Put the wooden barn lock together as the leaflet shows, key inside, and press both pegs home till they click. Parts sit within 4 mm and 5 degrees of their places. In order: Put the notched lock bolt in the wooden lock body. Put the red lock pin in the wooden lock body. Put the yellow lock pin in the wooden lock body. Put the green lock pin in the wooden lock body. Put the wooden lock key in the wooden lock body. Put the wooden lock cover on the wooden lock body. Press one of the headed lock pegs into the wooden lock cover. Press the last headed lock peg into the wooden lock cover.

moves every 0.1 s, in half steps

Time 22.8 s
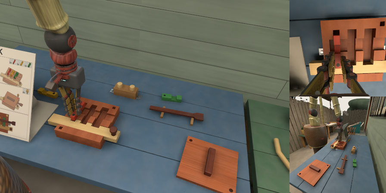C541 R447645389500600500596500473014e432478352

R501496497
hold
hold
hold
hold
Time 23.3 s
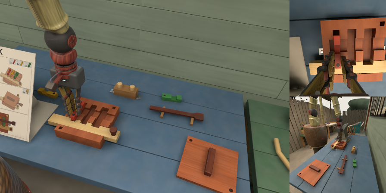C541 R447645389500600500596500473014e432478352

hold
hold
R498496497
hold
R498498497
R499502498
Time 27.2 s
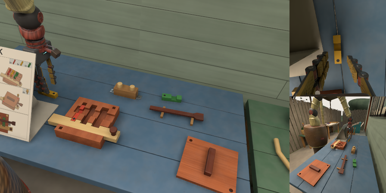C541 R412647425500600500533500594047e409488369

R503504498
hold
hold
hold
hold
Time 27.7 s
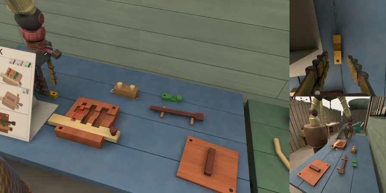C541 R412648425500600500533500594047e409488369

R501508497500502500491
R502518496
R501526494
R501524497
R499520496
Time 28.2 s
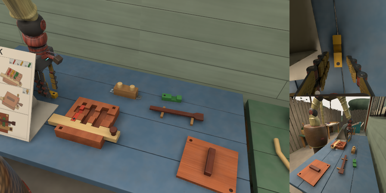C541 R412653424500600500534500594041e409492371

R501510497
hold
hold
hold
R499498498
R499498498500500500471
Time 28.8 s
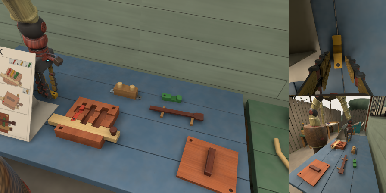C541 R412655424500600500534500594038e410493372

hold
hold
hold
hold
hold
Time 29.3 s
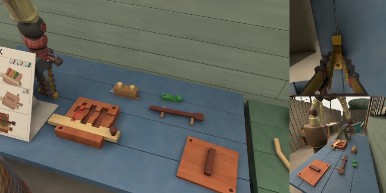C541 R412655424500600500534500594021e409493372

R501496497
hold
R503494498
R512488500500506500500
R527480504500516500500
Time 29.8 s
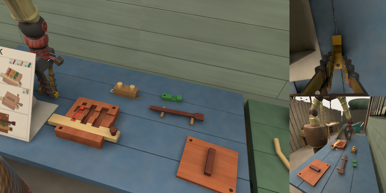C541 R413654425500600500536500593020e410493372

R553466508500534500500
R580456509500550500500
R594448505500560500500
R594448498500562500500
R589452480502562499500
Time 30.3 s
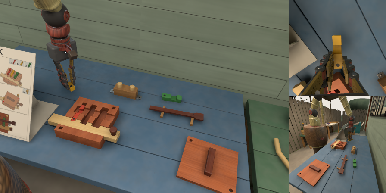C541 R434643427499600500575500566020e421488368

R584460457499560498500
R571474429499560498500
R558484414500562500500
R542494400500562500500
R535500396499562498500
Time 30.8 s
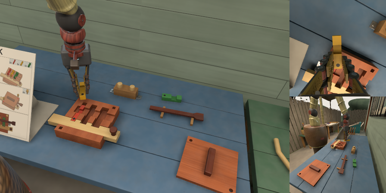C541 R450638407499600501599500517020e431479356

R529504395499562498500
R527506399498560501500
R522508416498548501500
R516510437497536499500
R509512466499520498500
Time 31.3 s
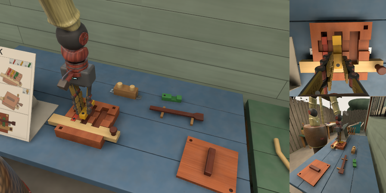C541 R456641387500600500597500476020e436476348

R501510487
R499506498
hold
hold
hold
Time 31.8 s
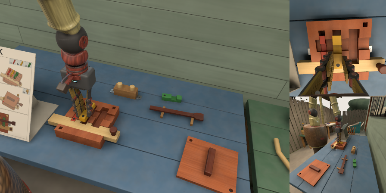C541 R456643386500600500596500473020e437477348

hold
hold
R501500497
R501506497
R501508497
R501508497
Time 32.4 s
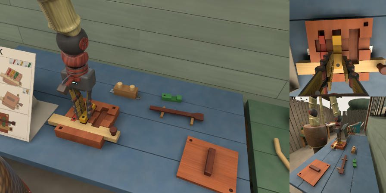C541 R456644386500600500596500473020e437478349

R501506497
R501508497
R501508497
R499508496
hold
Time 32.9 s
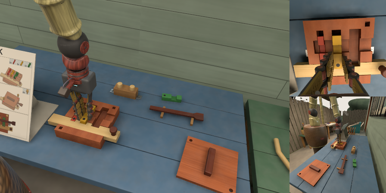C541 R456647386500600500596500473020e438480350

hold
hold
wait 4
R499498498500498500513
hold
hold
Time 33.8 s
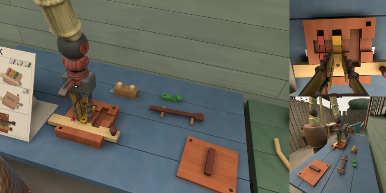C541 R456647386500600500597500474020e438480351

R501496497
hold
hold
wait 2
R504480499500506500520
R518466505500516500500
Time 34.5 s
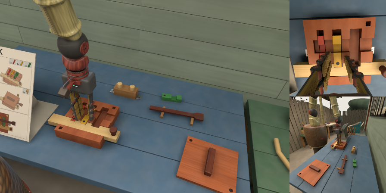C541 R456646386500600500596500473033e438480350

R553468525500532500500
R586482544500544500500
R609492557500552500500
R613496560500554500500
R609498557502554499500
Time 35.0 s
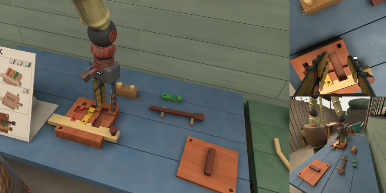C541 R477642398500600499579500439052e448483351

R607496557502554499500
R607494554502554499500
R608496556502554499500
R608498556501554497500
R609498557501554497500
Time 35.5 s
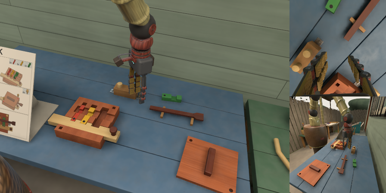C541 R505643413499600499541500409053e461496357

R609498557502554499500
R608500556502554499500
R601504551503550498500
R587508546502544496500
R552518528501532497500
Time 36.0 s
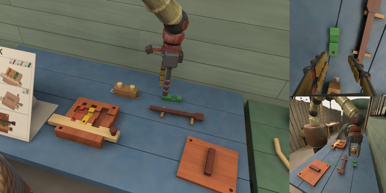C541 R532644428499600499496499400053e473515362

R519524511502518499500
R501518497
R498504497
hold
hold
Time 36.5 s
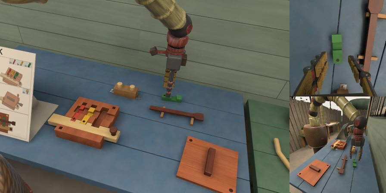C541 R534648429500600500488500401053e475520363

hold
hold
R501506497500500500491
R501518497
R499526496
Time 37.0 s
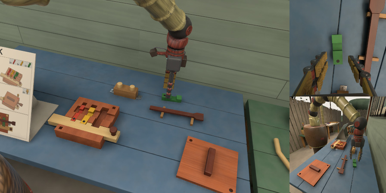C541 R534649429500600500488500401053e476522364

R499524498
R499518498
R499512498
hold
hold
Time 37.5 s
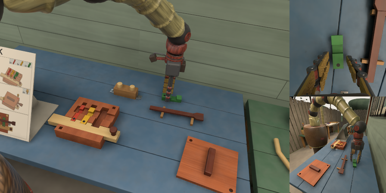C541 R534655430500600500488500401044e476526364

hold
hold
R499496496500500500470
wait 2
R499496498
hold
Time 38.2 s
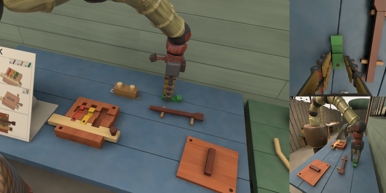C541 R534655429500600500488500401029e476526364

hold
hold
hold
R498492497
R498474497502494499500
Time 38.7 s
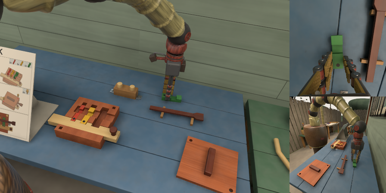C541 R534655429500600500489500401026e476526364

R493454493502486499500
R462442472500468500500
R424444447498452501500
R399456430499442498500
R391466425498440501500
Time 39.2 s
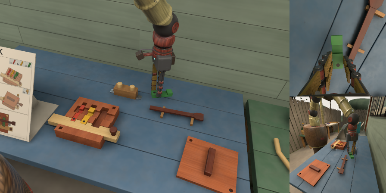C541 R519643419502600501525501403026e468505359

R388476425497440502500
R391478425497442502500
R390480424498442501500
R390478424498440501500
R390478424498440501500
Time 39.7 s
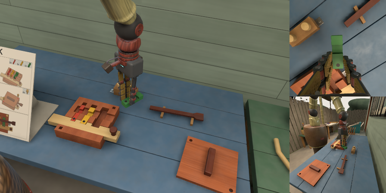C541 R491637399501600501571500429026e454484349

R390480424497440502500
R389488422497440502500
R397498427499442503500
R430520448499454503500
R466538474498470501500
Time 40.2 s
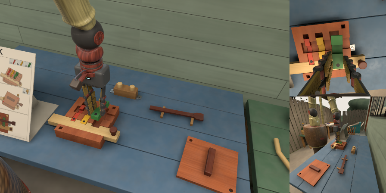C541 R467638383501600501595500469026e441474342

R494536494498484501500
R500522500
hold
hold
hold
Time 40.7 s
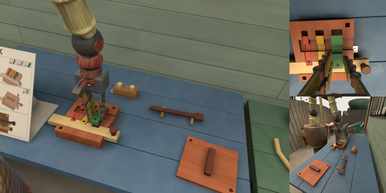C541 R467642383500600500596500473026e443478345

hold
R502498499
hold
R502498499
hold
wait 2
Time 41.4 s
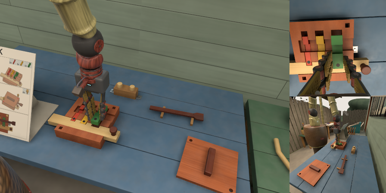C541 R467643383500600500596500473026e443478345

R501500497
R501504497
R501508497
R501508497
R501506497
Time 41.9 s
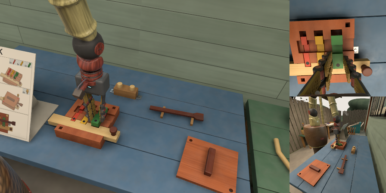C541 R467645383500600500596500473026e444479346

R499506498
R499508498
R501508497
R501506497
hold
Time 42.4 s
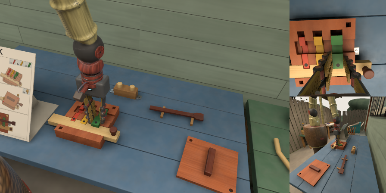C541 R467647383500600500596500473026e444481347

hold
hold
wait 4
R499496496
hold
hold
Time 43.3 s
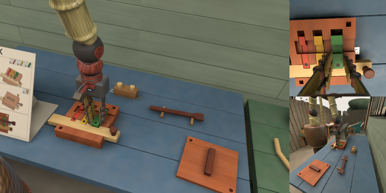C541 R467647383500600500596500473026e444481347

hold
R499496498500500500513
Re512502514
hold
hold
R501498497
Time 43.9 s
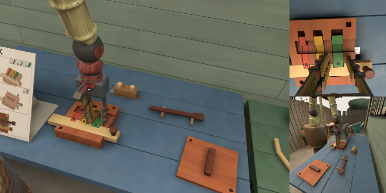C541 R467647383500600500596500473039e445481348

hold
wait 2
R506480498500494500523
R520466501503484501500
R558466508504468499500
R594480512504456499500
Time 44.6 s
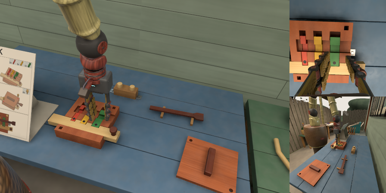C541 R472643384500600502599500485040e446478345

R619490517504448499500
R624494521506446501500
R623494520507444500500
R619494517506444498500
R619492517506444498500
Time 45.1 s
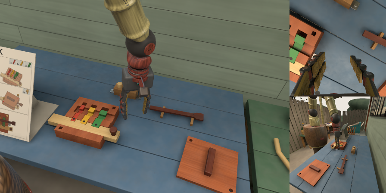C541 R503642390497600506595501532062e462486342

R619494517506444501500
R620496519506444501500
R619498517506446501500
R619496517506446501500
R619494517506444501500
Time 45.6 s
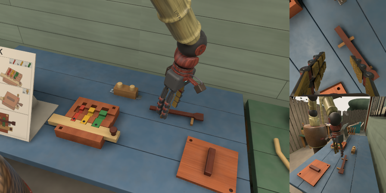C541 R534641395490599508568501573062e479500342

R617494519504444502500
R615498518504446502500
R603502518504452502500
R589506516504458502500
R559512509501470502500
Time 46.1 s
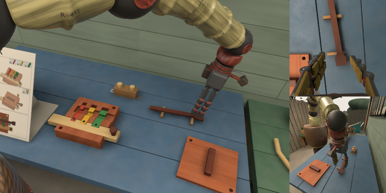C541 R563642400483598505529500596062e495527344

R526522502502482499500
R501520502501492497500
hold
hold
R494498499502500499500
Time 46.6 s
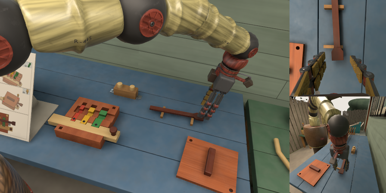C541 R567646401483598503520500598062e497536345

hold
R497498499500500500491
R494504499
R490520499
R487534499500498500500
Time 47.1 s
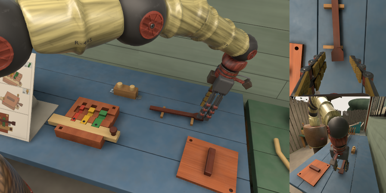C541 R566648401482598503520500598058e497537345

R490540499
R493534497
R496522498
R496508498
hold
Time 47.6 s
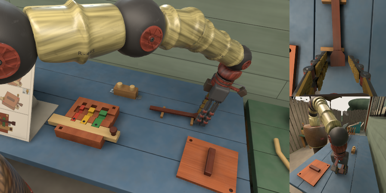C541 R565657401482598503519500598053e497543345

hold
hold
hold
R496496501
R493496500
hold
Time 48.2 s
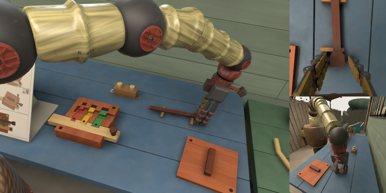C541 R565657401482598503519500598053e497543346

R494494499
hold
hold
R494494499500500500470
hold
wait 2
